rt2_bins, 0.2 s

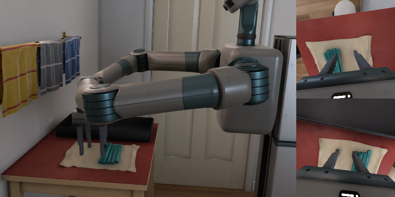R 618 -92 15, -5 0 -100, -100 -5 5, 55. L 601 53 40, -4 0 -100, 100 6 -4, 68. Base. Camera 272 1220 539, 10 -97 -23, -99 -11 3

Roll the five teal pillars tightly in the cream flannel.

0 128 128 128 128 128 128 145 112 126 127 129 124 128 100 128 128 128
